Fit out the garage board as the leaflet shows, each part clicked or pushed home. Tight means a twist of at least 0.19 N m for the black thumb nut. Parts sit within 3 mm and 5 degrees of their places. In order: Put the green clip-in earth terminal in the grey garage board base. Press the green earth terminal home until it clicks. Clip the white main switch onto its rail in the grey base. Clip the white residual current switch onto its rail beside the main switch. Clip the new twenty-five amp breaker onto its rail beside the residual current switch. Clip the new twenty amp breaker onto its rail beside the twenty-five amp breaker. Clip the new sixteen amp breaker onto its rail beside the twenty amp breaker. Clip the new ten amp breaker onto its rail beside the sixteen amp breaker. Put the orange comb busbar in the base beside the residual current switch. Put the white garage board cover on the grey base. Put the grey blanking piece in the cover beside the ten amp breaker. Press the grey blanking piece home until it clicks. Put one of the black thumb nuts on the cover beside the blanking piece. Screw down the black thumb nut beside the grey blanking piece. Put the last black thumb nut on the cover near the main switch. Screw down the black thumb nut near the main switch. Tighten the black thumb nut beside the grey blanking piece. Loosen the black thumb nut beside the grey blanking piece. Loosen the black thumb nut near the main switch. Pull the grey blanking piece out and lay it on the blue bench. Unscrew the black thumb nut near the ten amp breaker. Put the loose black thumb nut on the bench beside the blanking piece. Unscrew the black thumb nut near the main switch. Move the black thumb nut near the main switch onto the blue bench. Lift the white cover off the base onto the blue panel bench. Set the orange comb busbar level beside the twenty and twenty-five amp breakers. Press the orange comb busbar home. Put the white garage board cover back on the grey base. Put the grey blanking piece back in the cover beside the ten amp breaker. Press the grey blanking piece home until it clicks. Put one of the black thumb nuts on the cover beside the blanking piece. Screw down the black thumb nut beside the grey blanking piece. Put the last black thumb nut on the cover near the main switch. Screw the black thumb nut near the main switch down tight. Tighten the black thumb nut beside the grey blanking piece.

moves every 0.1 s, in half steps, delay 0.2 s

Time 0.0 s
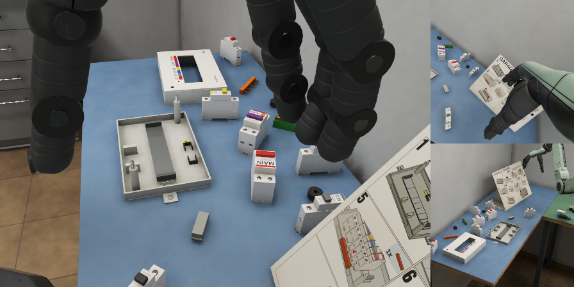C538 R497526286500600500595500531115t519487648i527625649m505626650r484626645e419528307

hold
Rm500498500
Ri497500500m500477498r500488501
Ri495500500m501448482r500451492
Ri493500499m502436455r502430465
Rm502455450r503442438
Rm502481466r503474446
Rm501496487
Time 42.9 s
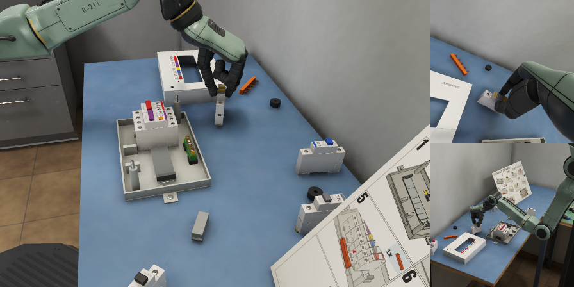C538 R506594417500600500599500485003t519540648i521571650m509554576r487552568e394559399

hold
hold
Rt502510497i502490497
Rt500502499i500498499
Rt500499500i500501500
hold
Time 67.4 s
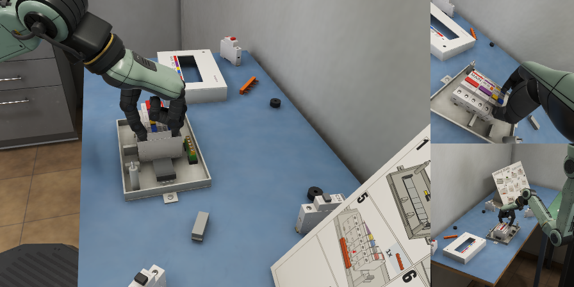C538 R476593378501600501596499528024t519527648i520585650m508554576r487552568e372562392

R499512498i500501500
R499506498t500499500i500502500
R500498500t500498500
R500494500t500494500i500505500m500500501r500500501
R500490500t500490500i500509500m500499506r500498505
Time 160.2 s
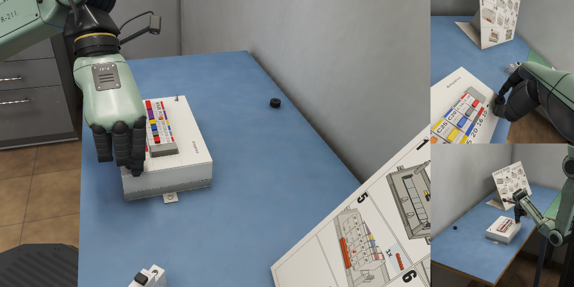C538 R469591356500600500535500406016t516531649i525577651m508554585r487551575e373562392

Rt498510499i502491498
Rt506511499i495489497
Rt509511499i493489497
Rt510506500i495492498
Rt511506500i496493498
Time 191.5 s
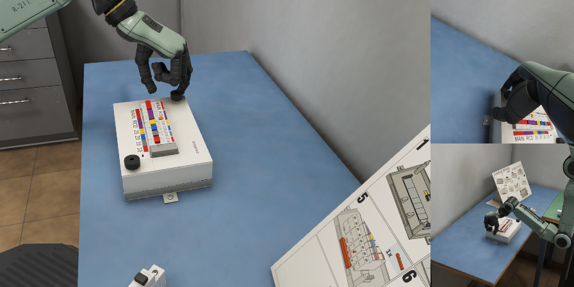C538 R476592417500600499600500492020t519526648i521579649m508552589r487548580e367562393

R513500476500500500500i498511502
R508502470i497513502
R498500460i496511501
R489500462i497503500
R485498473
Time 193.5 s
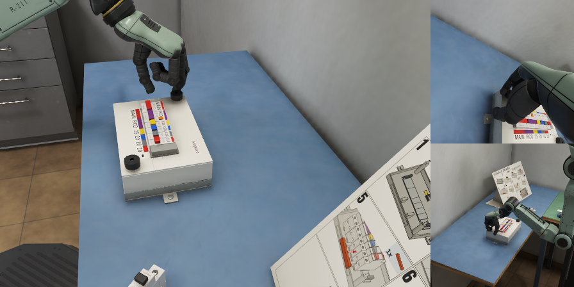C538 R476591416500600500600500493022t519526648i520583649m508552589r487548580e367562392

R511500475i498504500
R506500469500502500500i498503500
R497500466i498500500
R491498471
R485500479i499496500
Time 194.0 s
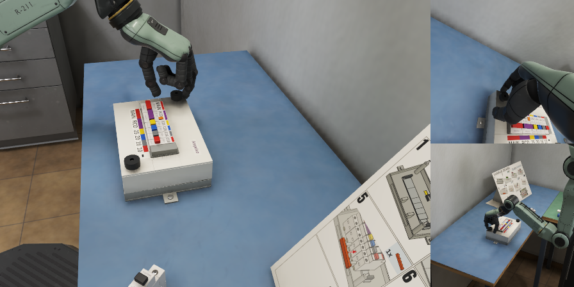C538 R479591410500600500600500493025t519526648i520590650m508552589r487548580e368562393

R483500486i500495500
R484500493
R483500499i500495499
R484500509
R486500517
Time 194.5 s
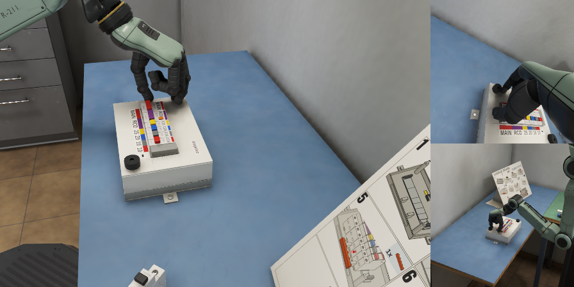C538 R475591406500600500600500492024t519526648i519587650m508552589r487548580e363562392

R489500525
R494500534i500495500
R502502543i500493499
R508502550
R517502551
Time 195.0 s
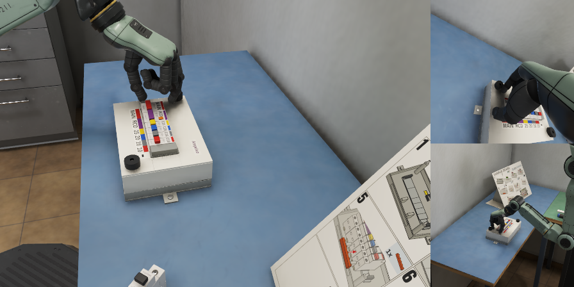C538 R472591407500600499599500489024t519526648i519586650m508552589r487548580e361562391

R522504529i498507502
R522504505i498506501
R518498493i499504500
R514498488
R514498483i499505500
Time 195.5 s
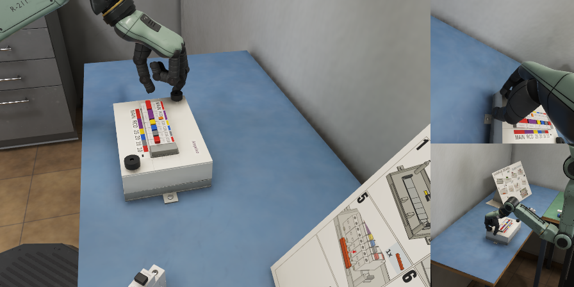C538 R476591416500600500600500492022t519526648i520582650m508552589r487548580e367562392

R512498474i499505501
R510500468
R515500474i499500500
R524498491i499498500
R518498500i500498500
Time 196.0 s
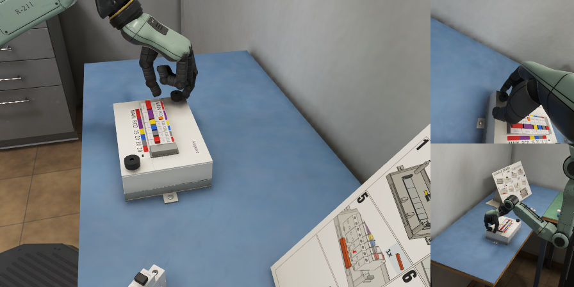C538 R479591410500600500600500493025t519526648i520589650m508552589r487548580e369562393

hold
hold
R499500498
hold
hold
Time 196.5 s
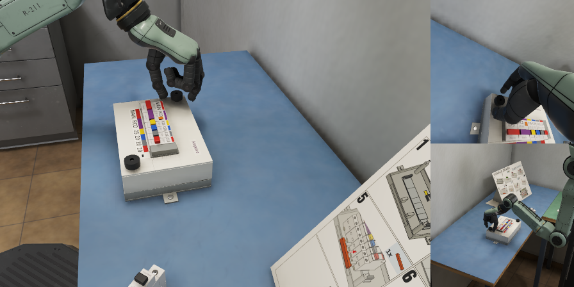C538 R482591410500600500600500492024t519526648i520587650m508552589r487548580e372562393

Rt500502501i500495500
Rt501504501i501493500
Rt501504500i501493500
Rt500506500i500493500
Rt500505500i500494500
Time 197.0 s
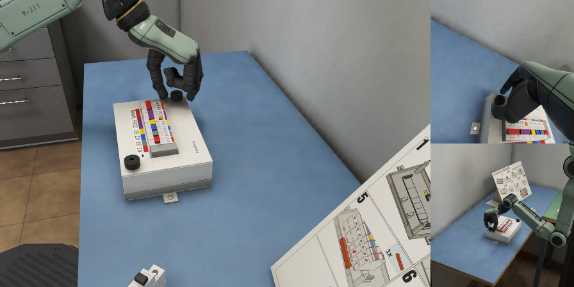C538 R482591410500600500600500492019t519529649i520582650m508552589r487548580e372562393

Rt500505500i501493500
Rt500505500i501493500
Rt500503499i500496499
Rt501506498i501493497m500500498r500500498
Rt501510497i502490496m500500496r500500496
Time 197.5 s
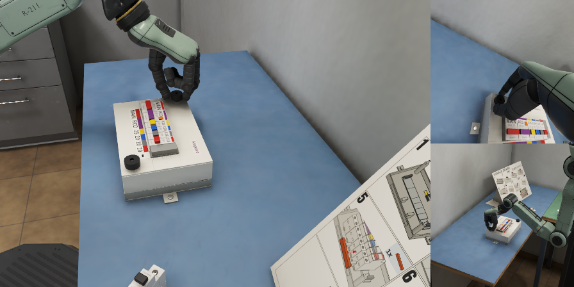C538 R482591410500600500600500492010t519534649i521575651m508552589r487548580e372562393

Rt501511497i502489496
Rm500500496r500500496
Ri501490497m500500496r500500497
Rm500500496r500500497
Rm500500496r500501497
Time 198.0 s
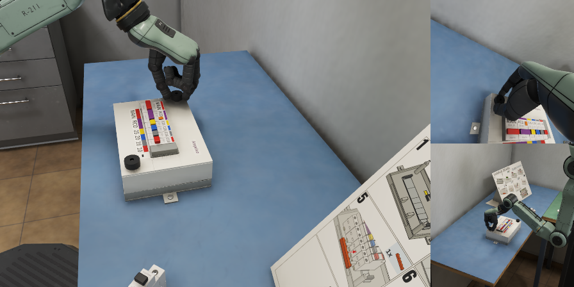C538 R482591410500600500600500492009t520535648i521574650m508552584r487548575e372562393

hold
Rm500500496r500501497
hold
Rm500501497r500501497
hold
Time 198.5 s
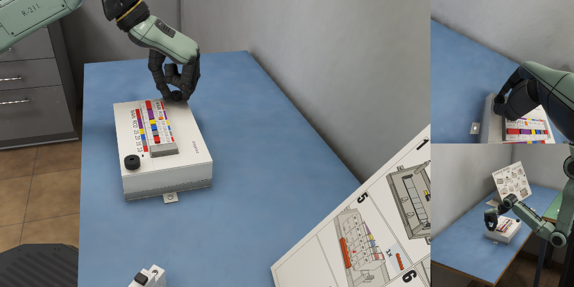C538 R482591410500600500600500492009t520535648i521574650m508553578r487550570e372562393

hold
Rm500501499r500502499
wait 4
Rt501505499i501495499m500500501r500500501
Rt500496500i500504500m500500503r500499502
Rt498496500i502504500r500499503
Rt492498500i507502500m500500503r500499503
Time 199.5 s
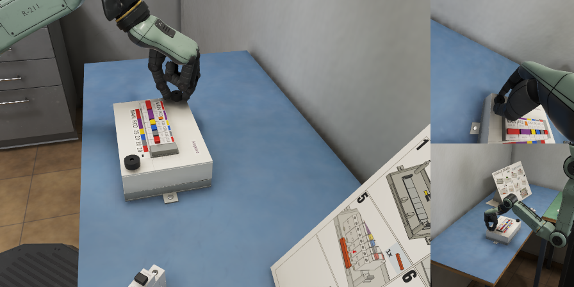C538 R482591410500600500600500492012t520534649i521575650m508554577r487552568e372562393

Rt486503500i513497500m500500503
Rt484507500i514493500r500500502
Rt490509500i510492500m500500502
Rt499509500i502492499r500500502
Rt506511499i495490497m500500501
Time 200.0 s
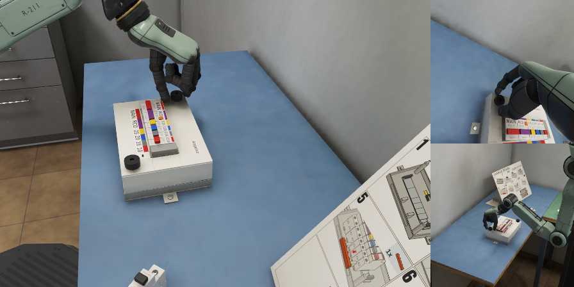C538 R482591410500600500600500492007t502537649i538572650m508554581r487551572e372562393

Rt509511499i493489497m500500501
Rt510506500i495492498
Ri495493498
R500500500t511505499i495493497m500500501r500500501
Rt511506498i494493496
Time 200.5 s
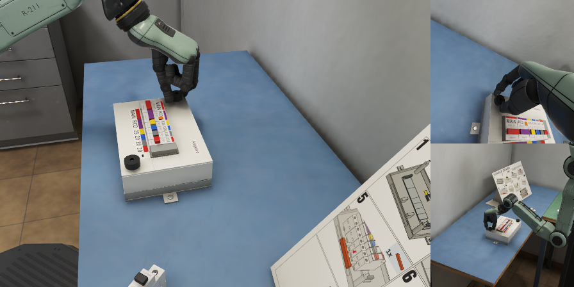C538 R482591410500600500600500492001t506541649i534568650m508554582r487551573e372562393

Rt512507497i494493496
Rt512508497i494492496
Rt512509497i494491497
Rt511510497i495490497
hold
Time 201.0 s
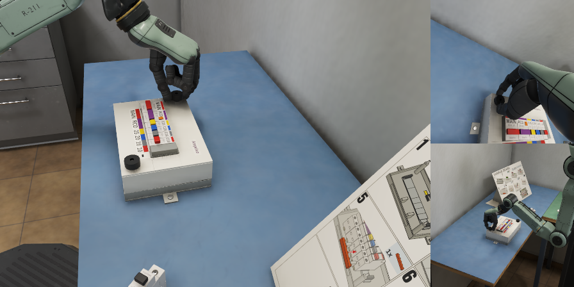C538 R482591410500600500600500492009t514536649i526573650m508554583r487551574e372562393

Rt503499500i497501500
Rt502496500i499504500
Rt501496500i500505500
Rt496498500i505503500
Rt489502500i511499500
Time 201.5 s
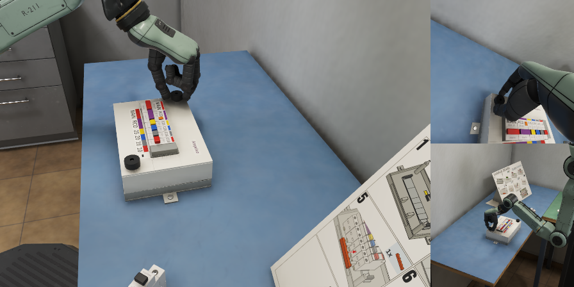C538 R482591410500600500600500492015t520532649i521577650m508554583r487551574e372562393

Rt484506500i514494500
Rt486508499i512492499
Rt495509499i505491499
Rt504510499i498490498
Rt509511499i494489497
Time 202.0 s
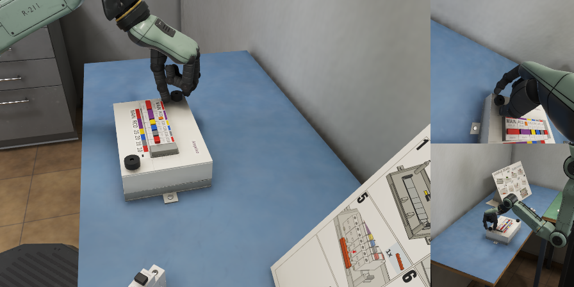C538 R482591410500600500600500492004t502539648i538570650m508554583r487551574e372562393

Rt510507500i494492498
hold
Rt510506499i495493497
Rt510506499i494493497
Rt511507498i494493496
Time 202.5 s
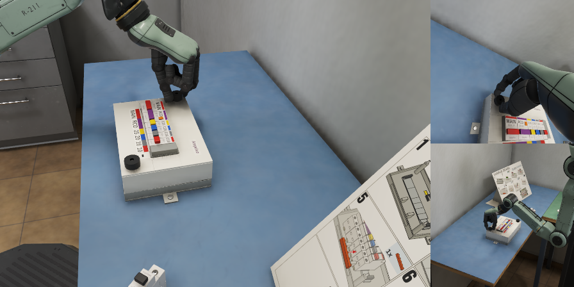C538 R482591410500600500600500492002t507540649i534568650m508554583r487551574e372562393

Rt512508498i494493497
Rt512509497i494492496
Rt511510497i494491497
Rt510511497
Rt504499500i496501500
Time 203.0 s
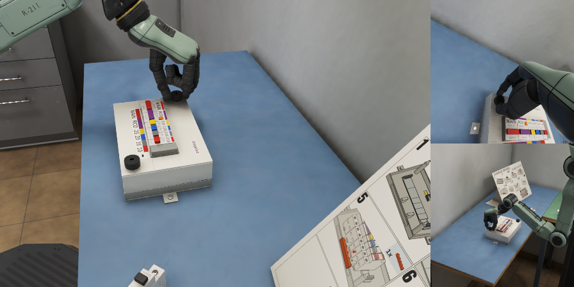C538 R482591410500600500600500492009t515536649i524573650m508554583r487551574e372562393

Rt502497500i498503500
Rt501496499i499504499
Rt498497499i503503499
Rt492500500i509500500
Rt486504500i514496500
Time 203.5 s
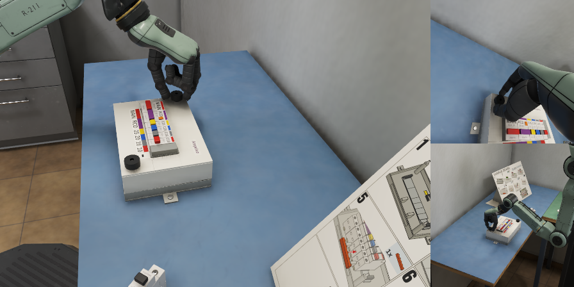C538 R482591410500600500600500492015t519531648i522578650m508554583r487551574e372562393

Rt485508500i514492500
Rt491509500i508492500
Rt500510500i500491499
Rt507511499i494489497
Rt509511499i493489497
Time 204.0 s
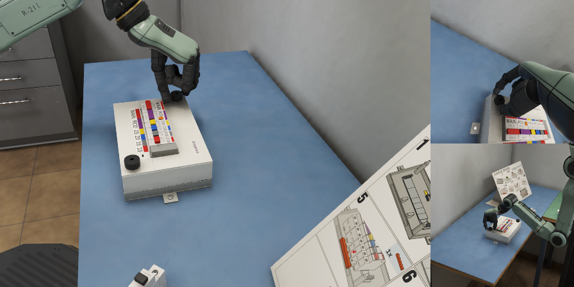C538 R482591410500600500600500492002t502541649i538568650m508554583r487551574e372562393

Rt510506500i495493498
Rt510505500
Rt511506499i495493497
Rt512506498i494493496
Rt512507497i493493496
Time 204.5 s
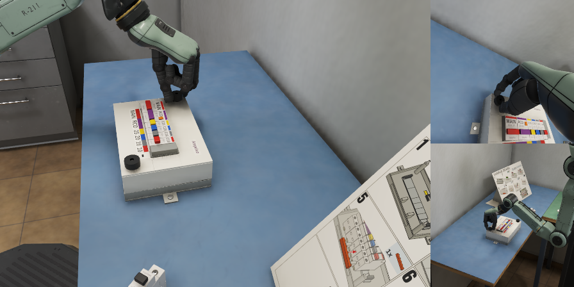C538 R482591410500600500600500492002t507540649i534569650m508554583r487551574e372562393

Rt512508497i493492496
Rt512509497i494491497
Rt511511497i496490497
Ri498490497
Rt503499500i498502500
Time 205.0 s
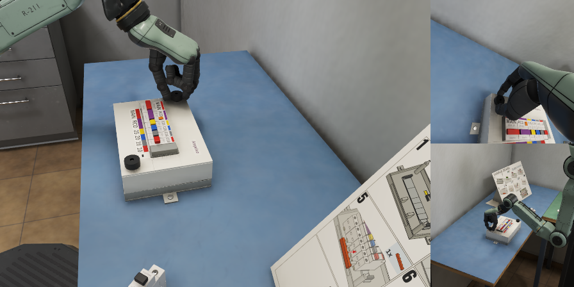C538 R482591410500600500600500492010t517535649i523574650m508554583r487551574e372562393

Rt502496500i499505500
Rt500496500i500504500
Rt494498500i505502500
Rt487502500i511497500
Rt485507500i515493500
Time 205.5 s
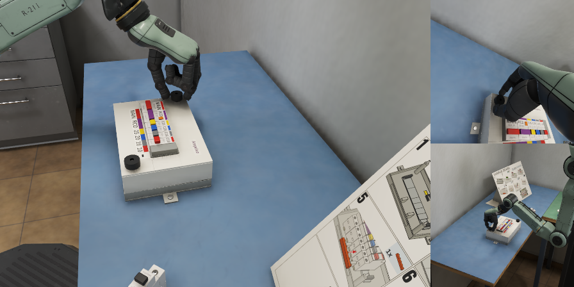C538 R482591410500600500600500492016t518531649i523578650m508554583r487551574e372562393

Rt488509499i511492499
Rt497509500i504492499
Rt505510499i497490498
Rt509511499i493489497
Rt510507500
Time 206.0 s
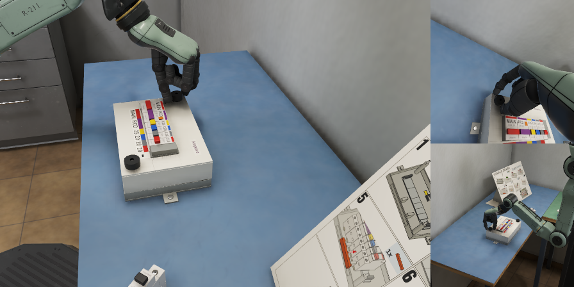C538 R482591410500600500600500492000t504542649i537567650m508554583r487551574e372562393

Rt510506500i495493498
Rt510506499i495493497
Rt511506498i495493497
R500502500t511507497i494493496
Rt512508497i494492496
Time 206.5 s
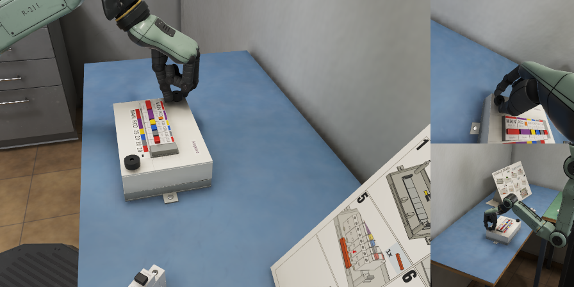C538 R482591410500600500600500492004t508539649i532570650m508554583r487551574e372562393

Rt512509497i494492496
Rt511510497i494491497
Rt510511497
Rt504499500i497501500
Rt501497500i499504500
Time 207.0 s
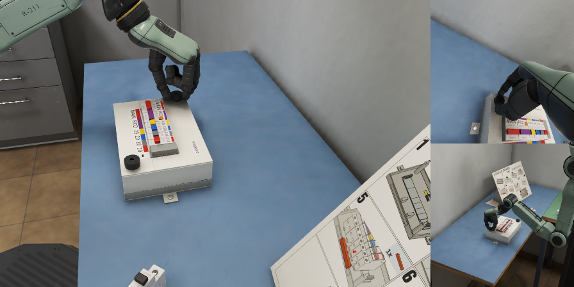C538 R482591410500600500600500492010t518535649i522574650m508554583r487551574e372562393

Rt501496500i500505500
Rt497497500i504503500
Rt490501500i510499500
Rt485506500i514494500
Rt486509500i513492500
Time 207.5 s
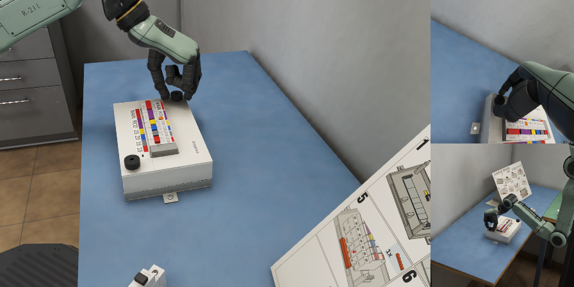C538 R482591410500600500600500492016t515531649i526578650m508554583r487551574e372562393

Rt493509499i506492499
Rt502510499i499491498
Rt508511499i494489497
Rt509510499i494489497
Rt510506500i495493498
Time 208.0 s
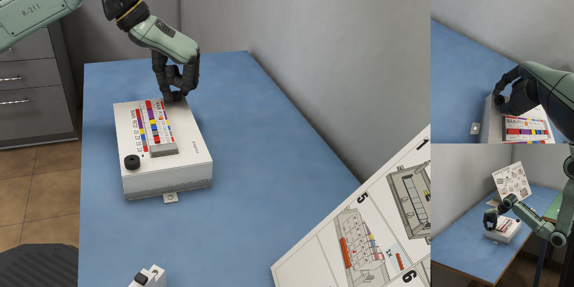C538 R482591410500600500600500492000t504542648i536567649m508554583r487551574e372562393

Ri495493498
Rt511505499i494494497
Rt512506498i494493496
Rt512507497i493493496
Rt512508497i493492496
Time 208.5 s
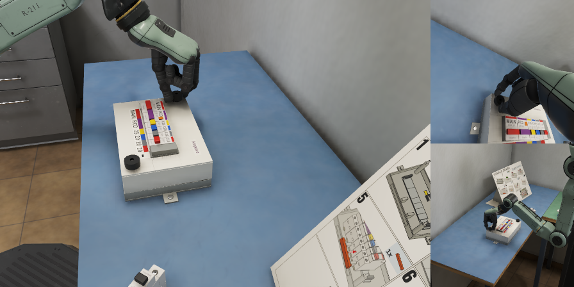C538 R482591410500600500600500492004t509539649i531570650m508554583r487551574e372562393

Rt512510497i494491497
Rt510511497i496490497
Rt508512497
Rt503498500i499502500
Rt501495500i500505500
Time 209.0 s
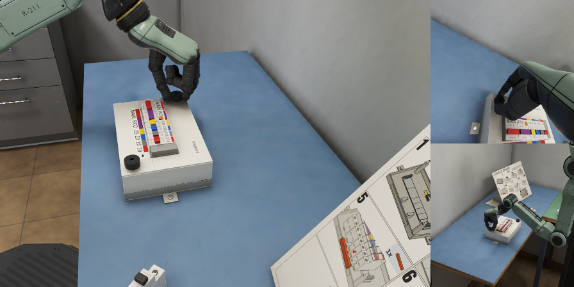C538 R482591410500600500600500492010t518535649i521574650m508554583r487551574e372562393

Rt499496500i502504500
Rt493499500i507501500
Rt486504500i512497500
Rt484508500i514493500
Rt490509499i510492499
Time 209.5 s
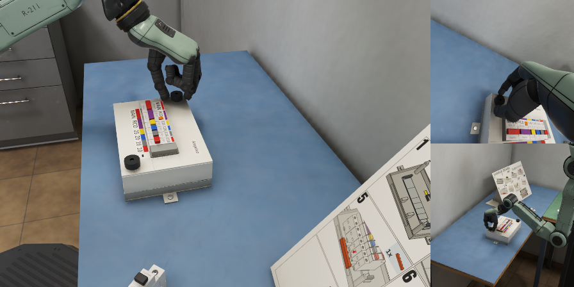C538 R482591410500600500600500492015t512532649i529577650m508554583r487551574e372562393

Rt499509499i502491499
Rt506511499i495489498
Rt509511499i493489497
Rt510506500i495493498
hold
